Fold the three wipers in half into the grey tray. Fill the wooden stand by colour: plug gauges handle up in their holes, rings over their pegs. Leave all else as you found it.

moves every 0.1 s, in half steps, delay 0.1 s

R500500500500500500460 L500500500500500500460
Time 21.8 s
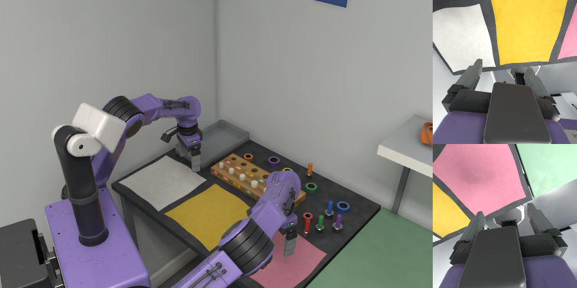C535 R542754481500600500545500411094e512675406 L473742564500600500545500411094e437653496

R501502501500504500460 L504504496500504500460
R504506501500508500461 L511508491500508500460
R507512501500514500500 L522516479500516500489
R511516502500522500500 L533524470500522500500
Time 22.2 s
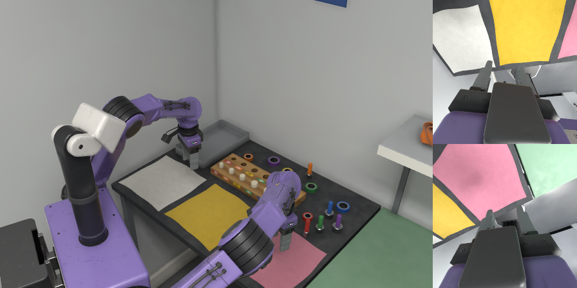C535 R543754481500600500542500409049e513675406 L475743563500600500542500409050e438653496

R516522504500530500500 L544532461500530500500e508504500
R517528505500536500500 L553538454500536500500e505504510
R519530506500540500500 L559542451500540500500
R519532506500542500500 L562544448500540500500
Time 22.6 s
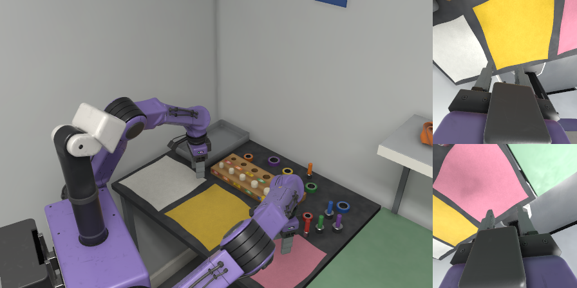C535 R545759482500600500524500403049e514678408 L483749555500600500523500403050e439654496

R520530505500542500500 L562544448500542500500e512508517
R520532505500542500500 L563544447500542500500e515510519
R521532506501542499500 L563544447499542499500e519514518
R520532508501542499500 L562544448499542499500
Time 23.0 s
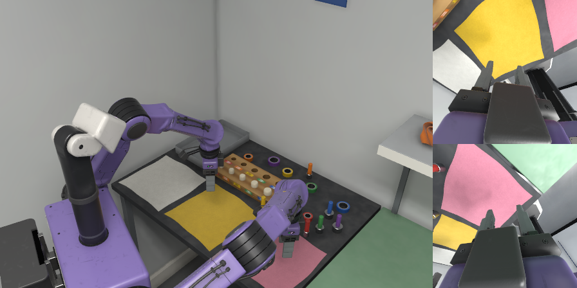C535 R549764483500600500499500400049e515682411 L494757547499600500499500400050e442656499

R521530506501542499500 L562544448499542499500e527522512
R520532505500542500500 L560544447501542499500e526522519
R520530505500542500500 L563544447500542497500e528524517
R519532506500540500500 L562544448500542497500
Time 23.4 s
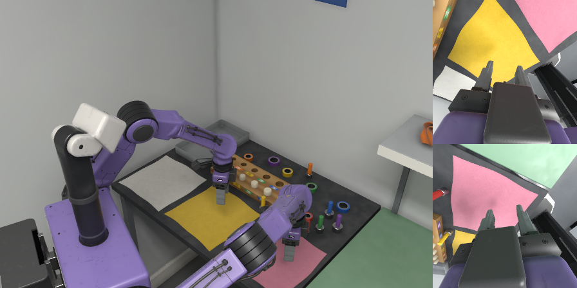C535 R552769484500600500474500403049e515686414 L504764538500600500475500403050e447660501

R521530506500540500500 L562544448499542499500
R521532506500542500500 L561544445500542500500
R521532506500542500500 L561544445500540500500e536538514
R520532505500542500500 L562544448500540500500
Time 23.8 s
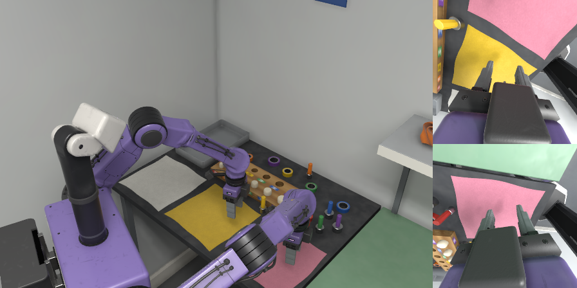C535 R556775485500600500452500412049e516691417 L514772529499600500452500412050e453666502

R519530506501540499500 L559542451500538497500
R517526505501536499500 L552540455500536497500
R514522505500530500500 L544532461500530497500
R511516502500522500500 L534524469500524500500
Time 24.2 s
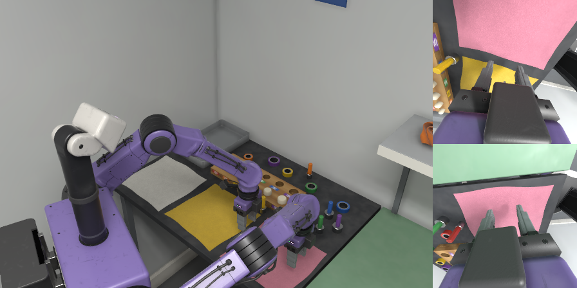C535 R559779486500600500434500425049e517695419 L524779521500600500434500425050e459673503

R507512501500514500500 L522516479500516500500e513520507
L511508491
hold
hold
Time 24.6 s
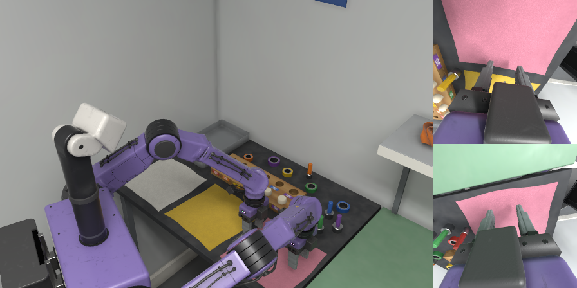C535 R560781486500600500429500429049e517697420 L527781519500600500429500429050e461676504

hold
R500506500 L500506500
R501512499 L501514499
R501524499e498510509 L501524499
R503532497499500499500 L503532497
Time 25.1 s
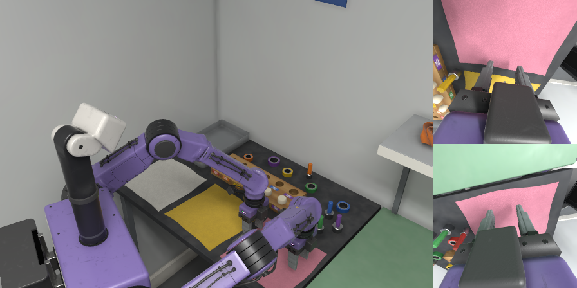C535 R560782486500600500430500429049e517698420 L527782519500600500429500429050e461677504

R503536497 L501538496e512520508
R504536498 L501538496e511520515
R504532498 L501532496e508518515
R501526499 L503524497
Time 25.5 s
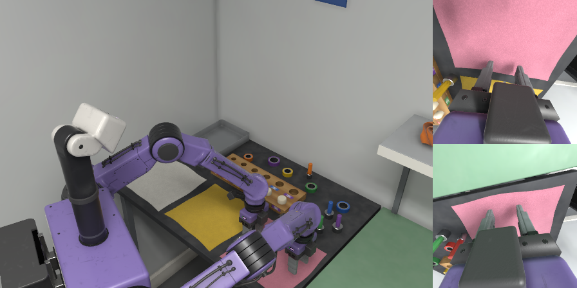C535 R560788485500600499429500429049e517701422 L527788518500600500429500429050e463680506

R501514499 L501514499
L500506500
R500502500
hold
